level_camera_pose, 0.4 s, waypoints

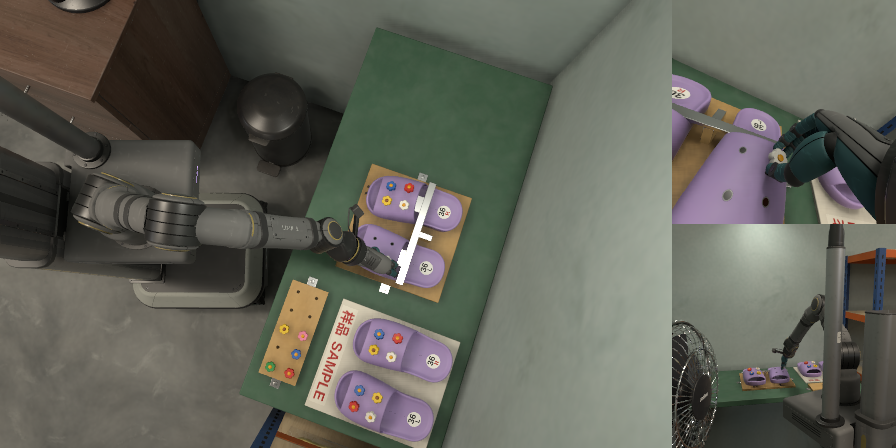R 122 1150 93, 31 95 10, 75 -18 -63, 16, tips 12 23 104, 17 51 106, 3 52 105. Base. Camera 1236, 0 99 15, 100 0 0
R530788273531595510575482437016t500500500i500500500m500500500 B500500500

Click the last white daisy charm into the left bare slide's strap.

R530786273529595511576484437023t500496500i500503499m500503500
